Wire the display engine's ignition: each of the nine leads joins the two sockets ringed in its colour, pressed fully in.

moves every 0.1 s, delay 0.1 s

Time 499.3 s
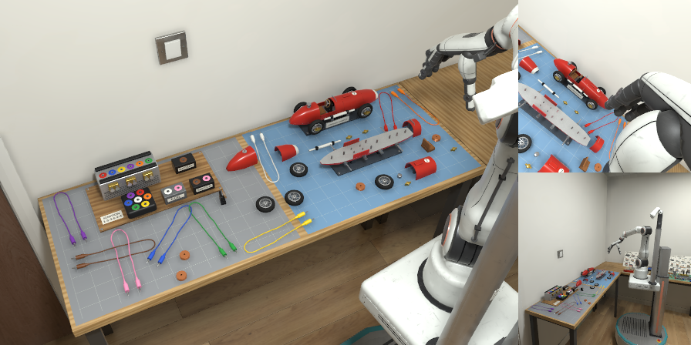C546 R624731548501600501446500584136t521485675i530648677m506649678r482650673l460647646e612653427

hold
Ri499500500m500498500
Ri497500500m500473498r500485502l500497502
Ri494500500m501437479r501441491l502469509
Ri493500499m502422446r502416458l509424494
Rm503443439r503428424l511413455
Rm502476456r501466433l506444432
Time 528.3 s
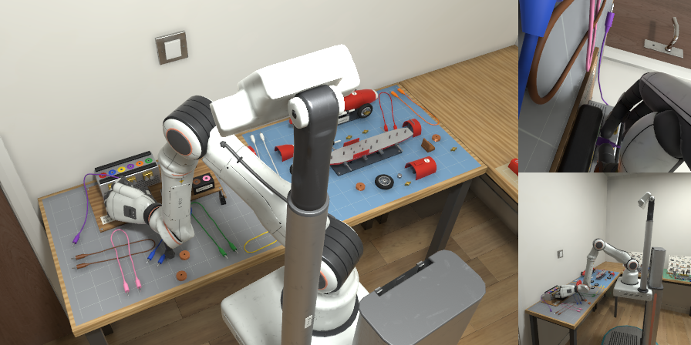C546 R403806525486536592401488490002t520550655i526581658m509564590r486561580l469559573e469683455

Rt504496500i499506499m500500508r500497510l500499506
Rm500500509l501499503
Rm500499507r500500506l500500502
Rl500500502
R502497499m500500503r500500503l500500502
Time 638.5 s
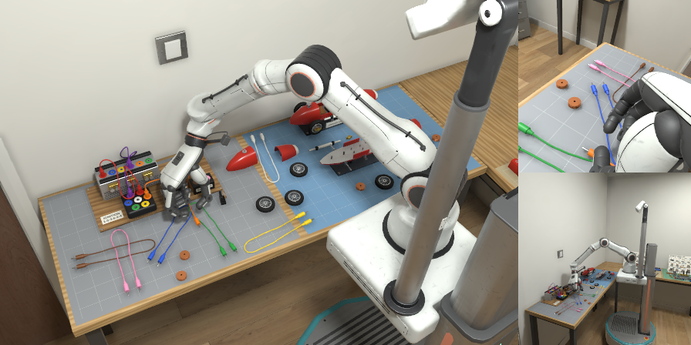C546 R452810505520593468415500447010t524544655i525589657m509561605r486557594l470555585e530686504

R503521501
R501515500
R501510500
R497503499
R493501497
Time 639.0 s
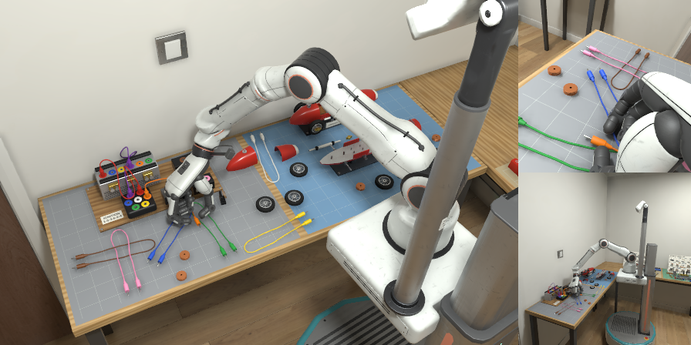C546 R452818506518593469414500450010t524544655i525589657m509561605r486557594l470555585e529689504

R491500496
R491499496
R493499497l499500500
R495499498
R499499500
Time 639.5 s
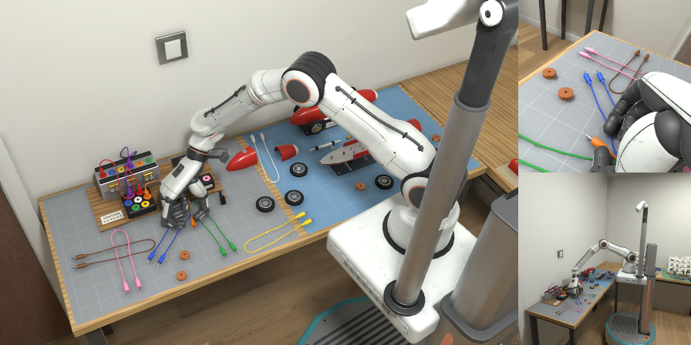C546 R448818504518593469413500450010t524544655i525589657m509561605r486557594l470555584e527691503

R502498501
hold
hold
hold
R503501502499502500500l500501500
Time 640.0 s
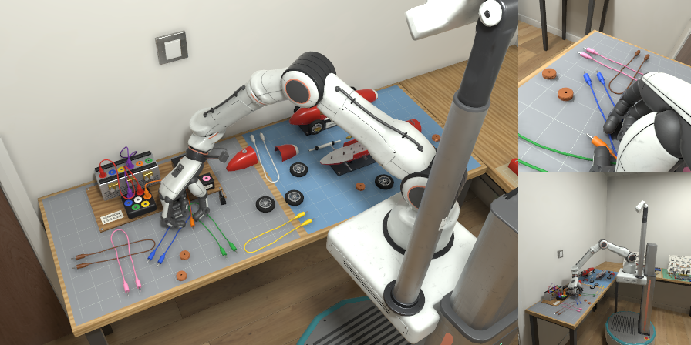C546 R448818504518593469414500450010t524544655i525589657m509561605r486557594l470555585e527691503

R505503504499503500500
R505503504
hold
Ri500498500l500499500
hold
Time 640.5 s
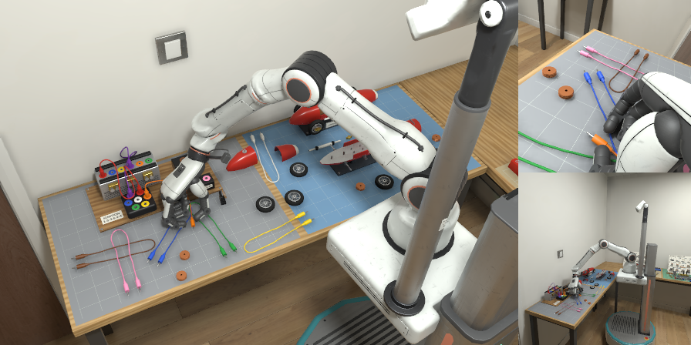C546 R449819504517594470413500450009t525545654i525590657m509561605r486557594l470556585e528690503

hold
R503501502i501497500
hold
Ri500496500
hold
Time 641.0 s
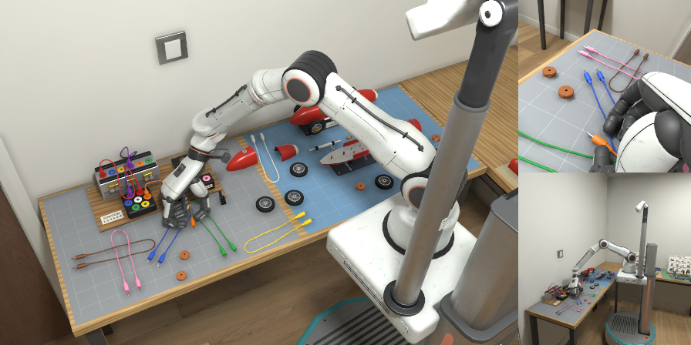C546 R449819504517594470413500450009t525545654i525589657m509561605r486557594l470556585e528690504

Rt500498501i500497499
hold
Rt500500501
Rt500504500i500499500
Ri499500500
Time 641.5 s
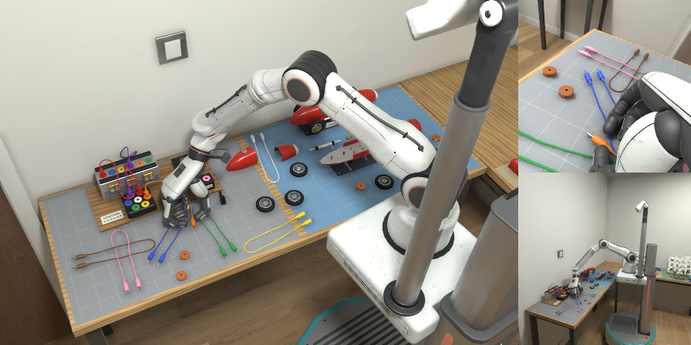C546 R449819504517594470413500450007t525546655i525588656m509561605r486557594l470556585e528690504

R502500502t500504500
Rt500504500
hold
Rt500503500
Rt500503500
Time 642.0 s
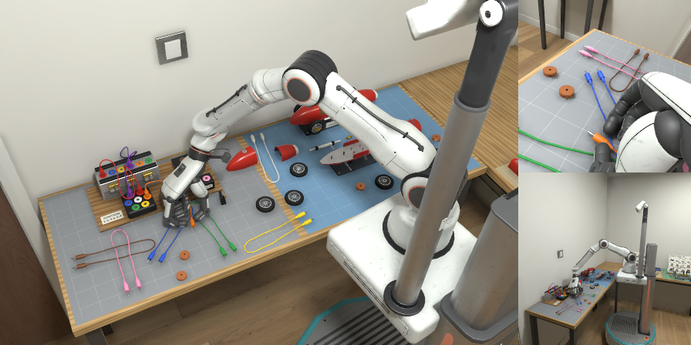C546 R449819504517594470413500450004t525550655i525588657m509561605r486557594l470556585e528690504

hold
Rt499503500
Rt499503499
hold
Rt500500498i500498499r500500499
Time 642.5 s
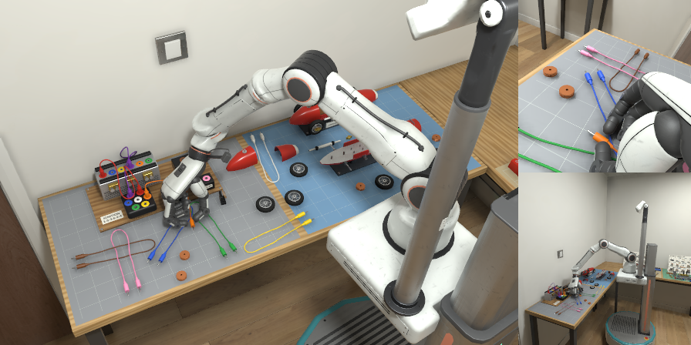C546 R449819504517594470413500450002t524552655i525588656m509561605r486557594l470556585e528690504

Rt500503498i501495498m500500496r500501496l500500497
Rt501506497i502492497m500499495r500500496l500500496
Ri501492497r500500496l501501496
Rt501505498i501494498m500500495r500500496l501501496
R501500502t500505498m500500495r500500496
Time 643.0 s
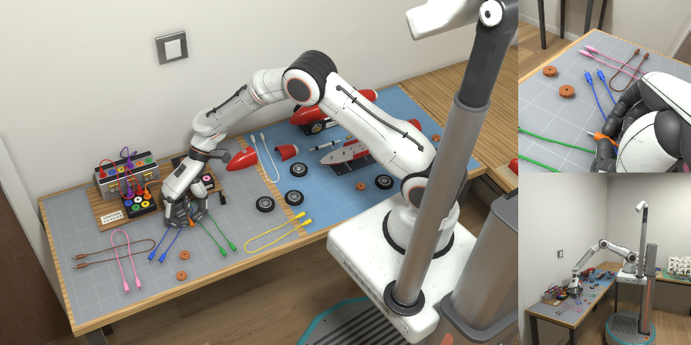C546 R449819504517594470413500450000t525555653i526582654m509561600r486557589l471557580e528690504

Ri501495499r500500496l500501497
Rt501506498i501494498m500500496r499501496l500501497
Rm500500496r499501496l500501497
Rt501507497i501493497m500500496r499501496l500501497
Rm500501497r500501497l499501497
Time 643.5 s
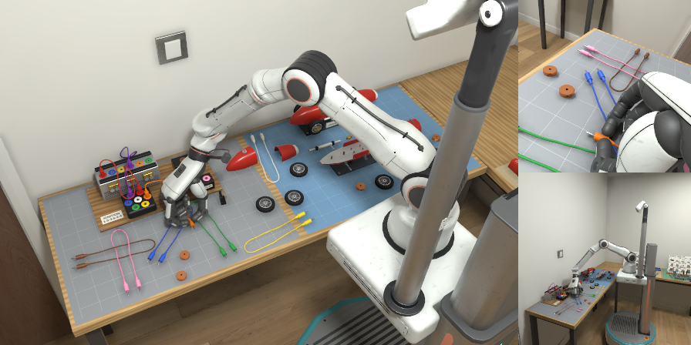C546 R449819504517594470413500450000t525556653i526582655m509561592r486558583l470558575e528690504

Rm500502498r500501497
Rm500502498r500502498l500501498
hold
R501492502
R501482502t501508497i501493497m500501499r499502499
